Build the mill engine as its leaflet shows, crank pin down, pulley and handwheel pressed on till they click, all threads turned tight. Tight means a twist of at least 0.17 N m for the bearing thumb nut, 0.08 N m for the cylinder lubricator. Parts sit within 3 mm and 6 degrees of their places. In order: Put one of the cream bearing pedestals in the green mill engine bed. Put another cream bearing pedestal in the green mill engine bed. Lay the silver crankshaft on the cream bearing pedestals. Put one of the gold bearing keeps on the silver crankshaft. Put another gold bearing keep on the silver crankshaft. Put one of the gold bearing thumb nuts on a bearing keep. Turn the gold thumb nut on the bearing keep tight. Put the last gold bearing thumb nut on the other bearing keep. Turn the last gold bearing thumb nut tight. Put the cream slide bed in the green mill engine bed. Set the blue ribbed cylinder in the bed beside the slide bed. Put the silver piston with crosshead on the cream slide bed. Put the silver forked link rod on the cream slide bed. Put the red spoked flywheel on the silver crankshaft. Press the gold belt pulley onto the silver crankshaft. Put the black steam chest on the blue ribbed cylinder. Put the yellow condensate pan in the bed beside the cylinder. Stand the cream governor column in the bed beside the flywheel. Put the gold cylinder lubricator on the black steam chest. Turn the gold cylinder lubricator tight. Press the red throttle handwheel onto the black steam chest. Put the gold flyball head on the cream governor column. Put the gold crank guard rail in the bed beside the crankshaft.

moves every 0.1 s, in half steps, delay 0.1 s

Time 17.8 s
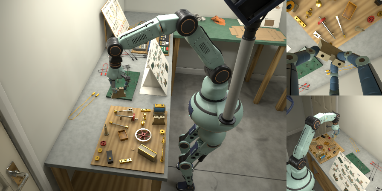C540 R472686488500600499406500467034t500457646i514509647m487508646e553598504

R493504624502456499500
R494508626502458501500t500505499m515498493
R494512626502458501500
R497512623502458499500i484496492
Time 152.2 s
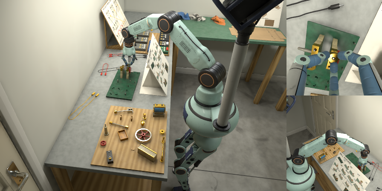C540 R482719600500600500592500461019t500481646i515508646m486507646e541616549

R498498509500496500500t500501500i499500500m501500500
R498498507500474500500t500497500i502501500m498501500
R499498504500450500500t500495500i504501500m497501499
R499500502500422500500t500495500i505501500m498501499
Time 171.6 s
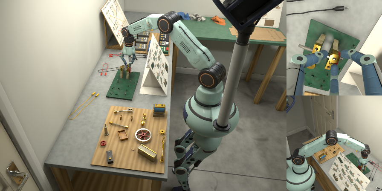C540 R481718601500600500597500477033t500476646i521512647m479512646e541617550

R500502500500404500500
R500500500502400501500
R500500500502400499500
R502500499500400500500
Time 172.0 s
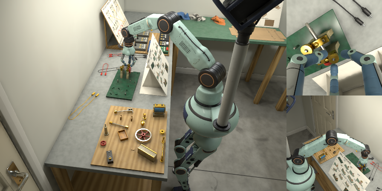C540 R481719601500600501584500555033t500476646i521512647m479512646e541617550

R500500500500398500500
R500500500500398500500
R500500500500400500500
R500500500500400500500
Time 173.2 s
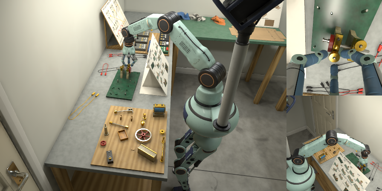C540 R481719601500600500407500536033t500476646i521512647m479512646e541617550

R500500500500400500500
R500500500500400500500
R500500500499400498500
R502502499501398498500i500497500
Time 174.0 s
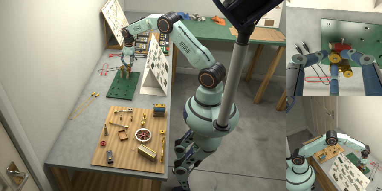C540 R481719601500600500448500415033t500476646i521512647m479512646e541617550

R500500500500494500500
hold
hold
Rt500505500i496498500m504498500
hold
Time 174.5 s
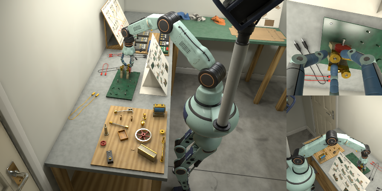C540 R481719601500600500453500412033t500476646i521512647m479512647e541617550

Rt500505500i495497500m504498500
Rt500505500i495497500m504497500
Rt500504500i500500499m504497500
Rt500505500i500500499m501500500
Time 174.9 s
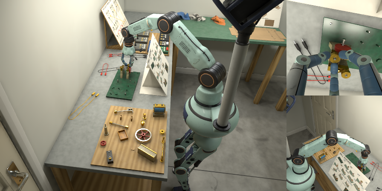C540 R481719600500600500453500412022t500483647i517510648m483510647e541617550

Rt500502499i494497498m504498498
Rt500505497i489494496m508495496
Rt500506496i487492494m511493494
hold
Rt500507497i488494495
hold
R501500502500510500500
R501500502500532500500i487494494
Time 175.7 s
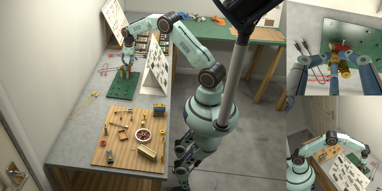C540 R481719600500600500453500412019t500484646i516509647m485509646e541617550

R501500502500558500500t500508496i486494493m511493494
R500500500500582500500t500509496i485493492m513492493
R498500501500596500500i484492492
R499500502500600500500i484493492
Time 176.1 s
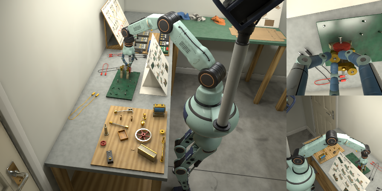C540 R482719600500600500417500445019t500484646i516508647m485509646e541617550

R499500502500602500500
R499500502501602502500
R499502502501600502500
R501502502500600500500t500508497i487496495m508495496
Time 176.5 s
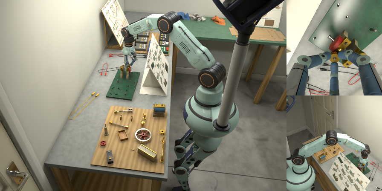C540 R481718600500600500400500509018t500484646i516508647m486508646e541617550

R499502502500602500500t500505497i490498496m504497498
R499502502498602501500
R501502502498600501500
R501502502500602500500i493497497m503497498
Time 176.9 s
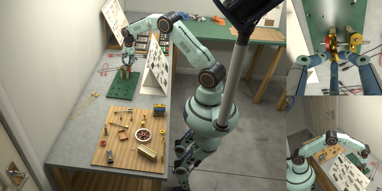C540 R481718600500600500434500575018t500482646i515509646m486508646e541617550

R501502502500600500500
R501502502500602500500
R501502502500600500500i495497498
R498502501500600500500
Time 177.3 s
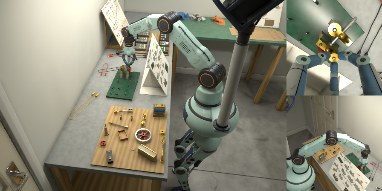C540 R481718600500600500505500600018t500482646i514509646m486508645e541617550

R498502501500600500500
R499502502500602500500
R501502502501600502500i496496498m504495498
R501502502501600502500
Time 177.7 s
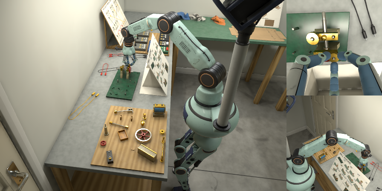C540 R481718600500600500572500569018t500483646i514508646m485509646e541617550

R499502502500600500500
R499504502499600498500t500504500i494498498m506497498
R498506501500592500500t500501500
R498508501500574500500t500501500i495500498m505496498
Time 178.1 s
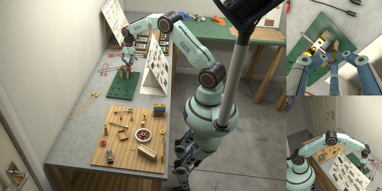C540 R482718601500600500600500491011t500488644i512504645m487509645e541617550

R498508501500548500500t500502499i494500497m506494496
R498508501500522500500t500503499i493499497m506492496
R498508501500506500500t500504498i492498496m507491495
Ri491498496m508490495
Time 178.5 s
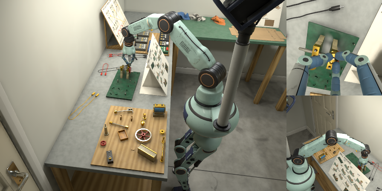C540 R482718601500600500592500462012t500488644i512504644m489512645e541617550

Rt500505497i490497495m509490494
R498502501
hold
hold
hold
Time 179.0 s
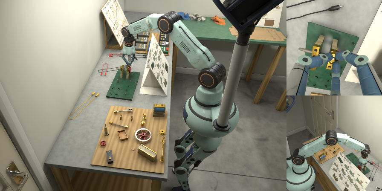C540 R482718601500600500592500461012t500488644i512503644m489511645e541617550

R500500500500500500500
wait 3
Rt500506498
Rt500502499i494500497m505493496
Rt500494502i503505501m497498500
Rt500489502i509508502m491501501
Rt500488503i510508503m490502502
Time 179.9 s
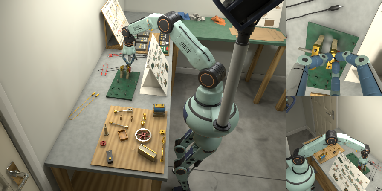C540 R482718600500600500592500461014t500485645i512506644m488510645e541617550

Rt500492502
hold
Rt500499500i501501500m499500500
R500502500500496500500
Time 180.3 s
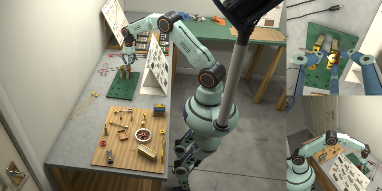C540 R482718601500600500592500461033t500475647i521512647m479513647e541617550

R498504501500480500500
R498506501500462500500t500501500
R500504500500440500500
R500502500500424500500
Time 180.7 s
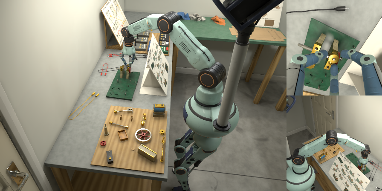C540 R481719601500600500598500481033t500475647i521512647m479512647e541617550

R500500500500420500500
R500500500500418500500
R500500500502418499500
R500500500502420499500
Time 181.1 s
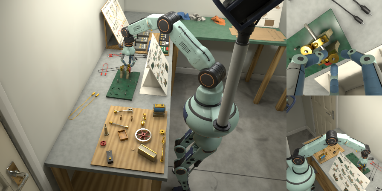C540 R481719601500600500591500542033t500476647i521512647m479512647e541617550

R500500500500434500500
R500500500500450500500
R500504500500474500500
R500506500500492500500
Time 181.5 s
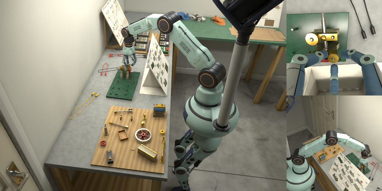C540 R481719601500600501564500577033t500476647i521512647m479512647e541617550

hold
R500502500
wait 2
Rt500506500i496497500m504498500
hold
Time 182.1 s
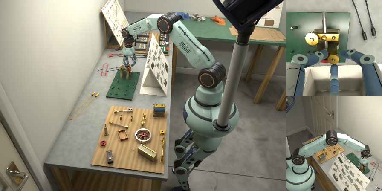C540 R481719601500600500563500578031t500477647i520512647m480512647e540617550

Rt500506500i496497500m504497500
Rt500501499i495498500m504497500
Rt500500499i495498500m504497500
Ri495497500m500500499
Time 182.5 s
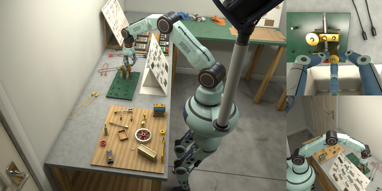C540 R481719601500600500563500578022t500480647i516509647m483509647e540617550

Rt500502499i498499499m502499499
Rt500510497i491495495m511494495
Rt500515493i484491490m518490490
hold
R500500500500502500500t500513494
R502498499500514500500
R502498499500526500500
